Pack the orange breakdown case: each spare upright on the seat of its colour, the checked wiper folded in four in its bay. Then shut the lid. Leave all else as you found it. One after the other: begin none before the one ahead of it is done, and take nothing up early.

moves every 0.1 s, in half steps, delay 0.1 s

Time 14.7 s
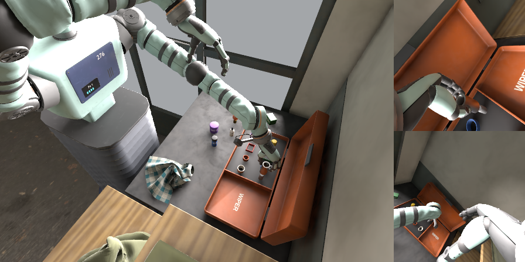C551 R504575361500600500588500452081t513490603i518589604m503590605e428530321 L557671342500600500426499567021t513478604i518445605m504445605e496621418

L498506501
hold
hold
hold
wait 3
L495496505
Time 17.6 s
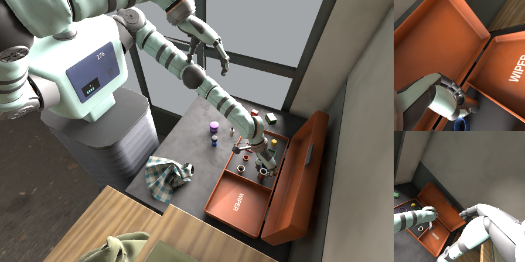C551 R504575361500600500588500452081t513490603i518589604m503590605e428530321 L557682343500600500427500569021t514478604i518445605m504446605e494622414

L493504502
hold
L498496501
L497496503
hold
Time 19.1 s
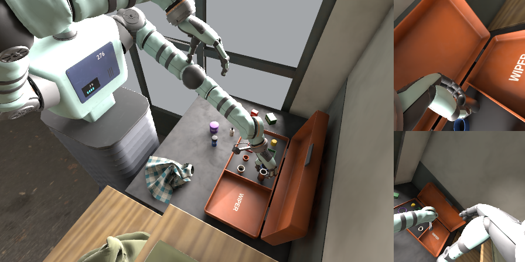C551 R504575361500600500588500452081t513490603i518589604m503590605e428530321 L557683343500600500427500569025t513481604i518443605m504443605e493622413

L502448519500488500500t500509500i500490500m500490500
L511448548500478500500t500513500i500486500m500485500
L524462578500470500500t500516500i500483500m500483500
L531480592500468500500m500488500
L532492596500466500500m500493500
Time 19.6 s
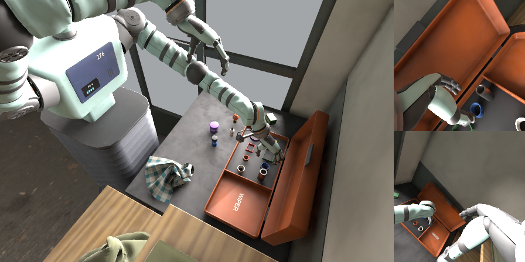C551 R504575361500600500588500452081t513490603i518589604m503590605e428530321 L562673355500600500416500554058t513496605i518425606m503426605e497626426

L532496596500466500500
L532498598500466500500
L532498598500466500500t499500500
L532498596502466500500
L532496596502466500500e505496540
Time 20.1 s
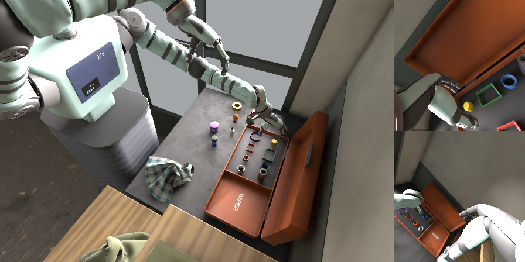C551 R504575361500600500588500452081t513490603i518589604m503590605e428530321 L572673382500600499403500524066t513500604i518422606m503421605e498631442

L532496596500466500500e507494539
L532498596500466500500
L532498594500466500500
L529500592502468500500
L527506585502470500500
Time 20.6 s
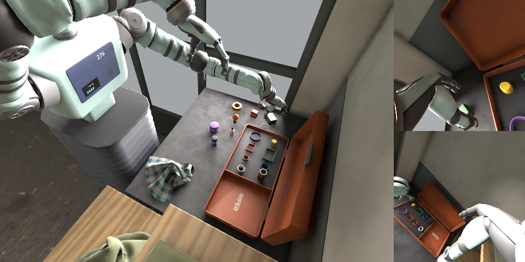C551 R504575361500600500588500452081t513490603i518589604m503590605e428530321 L581673409500600499400500492066t512500604i518422606m503421605e499631453

L519514558500476498500
L507520529500484498500
L502514511
hold
L496496499
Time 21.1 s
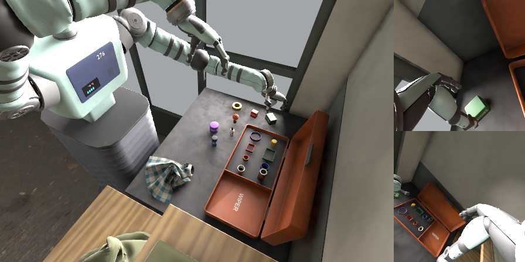C551 R504575361500600500588500452081t513490603i518589604m503590605e428530321 L586678420500600499403500476066t512500604i518422606m503421605e499630455

hold
hold
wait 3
L497494495
hold
hold
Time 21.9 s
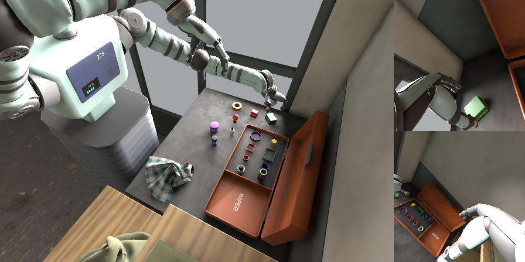C551 R504575361500600500588500452081t513490603i518589604m503590605e428530321 L586677420500600500403500477066t512500604i518422606m503421605e499630454

hold
L496508501500498500500t500495500i500504500m500505500
L495522503
L495532503t500495500i500504500m500505500
L496534501t500495500i500504500m500505500
L496532501t500495500i500504500m500505500
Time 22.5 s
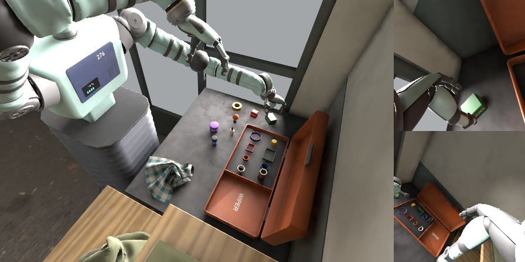C551 R504575361500600500588500452081t513490603i518589604m503590605e428530321 L585682420500600500403500476057t513496604i518426606m504426605e498631453

L496526499t500496500i500504500m500505500
L496516499t500496500i500504500m500505500
L496508499t500496500i500505500m500505500
L496504501t500496500i500505500m500505500
Lt500496500i500505500m500505500
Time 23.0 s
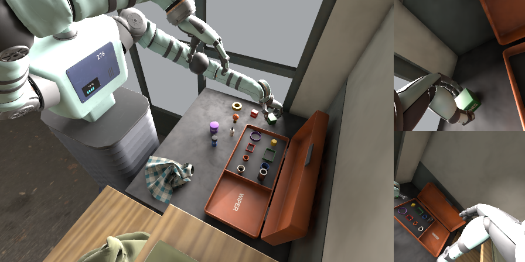C551 R504575361500600500588500452081t513490603i518589604m503590605e428530321 L585690420500600500403500476044t513489604i518432606m504434605e498632451

Lt500496500i500505500m500505500
L498496500t500496500i500506500m500505500
L498496500500498500500t500496500i500506500m500505500
Lt500501500i500506500m500502500
Lt500499500i500501500
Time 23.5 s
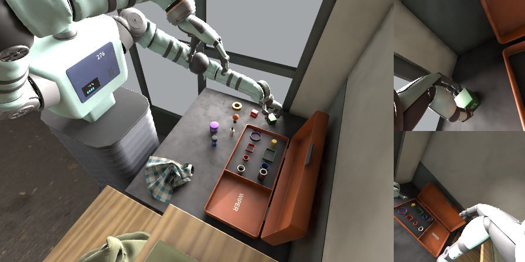C551 R504575361500600500588500452081t513490603i518589604m503590605e428530321 L585690420500600500403500475032t513485605i518440606m504441605e498632450

Lt500494499i500503499m500501499
Lt501489498i500504498m500503499
Lt501487498i499506498
L496490499m500504499
L496468499502506500500i500507499
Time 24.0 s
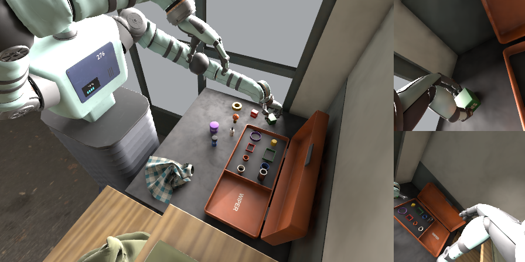C551 R504575361500600500588500452081t513490603i518589604m503590605e428530321 L585690420500600500403500475030t513484604i518441605m504441605e498632450

L494444492502512499500
L489434469500520498500e506490518
L481438442500528500500
L476460420500534502500
L474484405500536502500
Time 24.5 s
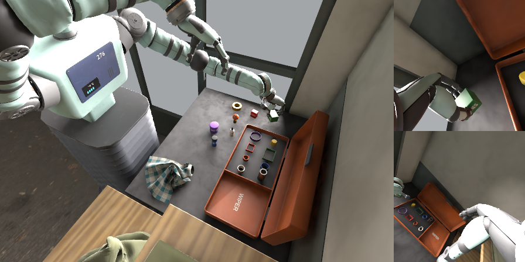C551 R504575361500600500588500452081t513490603i518589604m503590605e428530321 L583678413500600501401501489029t513483604i518442605m503441605e499631454

L473494399500534500500
L471496398500534500500
L471496400500534500500
L470496402498534500500
L473506409498534500500
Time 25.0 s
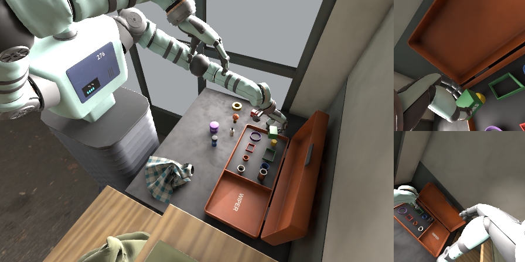C551 R504575361500600500588500452081t513490603i518589604m503590605e428530321 L576676386500600501403500523029t513483604i518442605m503441605e499630442

L476518420500532500500
L484526449500524500500
L491528477500516500500
L496518493
L496504499498502500500
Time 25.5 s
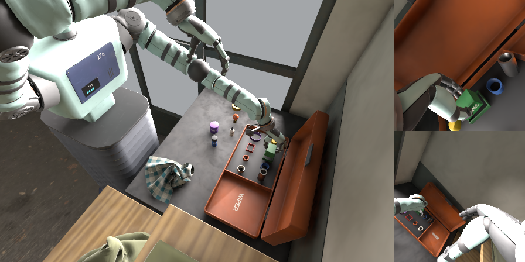C551 R504575361500600500588500452081t513490603i518589604m503590605e428530321 L572683369500600501411499546029t513483604i518442605m503441605e498627430

hold
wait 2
L498496501
hold
L496494499505500497500
L495494497515500491500
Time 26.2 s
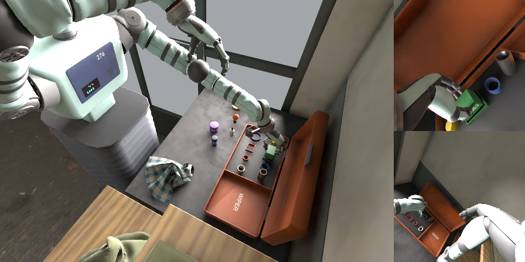C551 R504575361500600500588500452081t513490603i518589604m503590605e428530321 L572684369500600500412500547029t513483604i518442605m503441605e498627430

L493498494518500492500
L493504496514498495500
L494506499507498496500
L496506501
L498506501
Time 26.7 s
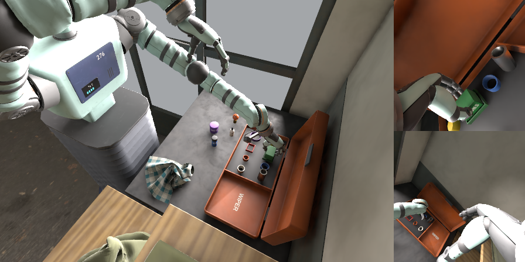C551 R504575361500600500588500452081t513490603i518589604m503590605e428530321 L571685368506599512412499547029t513483604i518442605m503441605e497626426

L498506501
L496504501
hold
L496500501
hold
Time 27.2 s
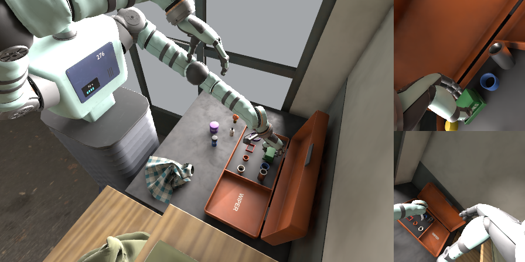C551 R504575361500600500588500452081t513490603i518589604m503590605e428530321 L572687368506599512412500547029t513483604i518442605m503441605e497626424

hold
Lt500495499i500503499m500502499
L496498501t500501500i500499500m500499500
L496496501
L496494501t500501500i500498500m500498500
L496492501t500502500i500498500m500498500
L496492501t500503500i500497500m500496500
L495476503500498500500t500508500i500490500m500491500
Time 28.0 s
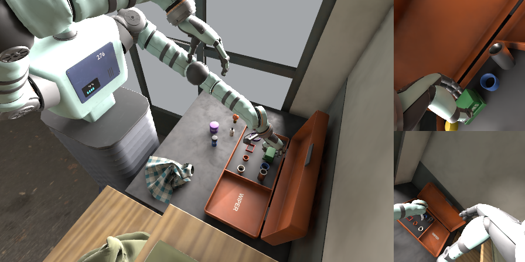C551 R504575361500600500588500452081t513490603i518589604m503590605e428530321 L572687368506599512412500547034t512486604i518439605m503439605e497626425

L495450505500494500500t500512500i500486500m500486500
L485436521498488501500t500509500e509508546
L468436548495482503500e503524573
L455454573495478503500e489542588
L447476590495476503500i499499500e476548589
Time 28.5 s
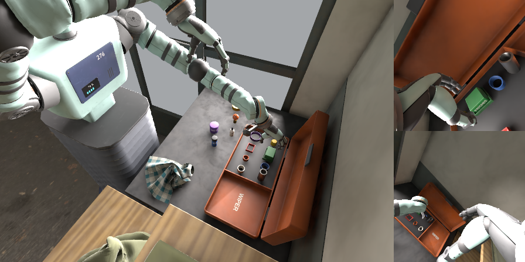C551 R504575361500600500588500452081t513490603i518589604m503590605e428530321 L568675373504599510408500539060t512497605i518425605m503425605e498629436

L444494593495474503500e468548587
L442498593495474503500
L442498593496476501500
L442498593496476501500
L444500593495476503500
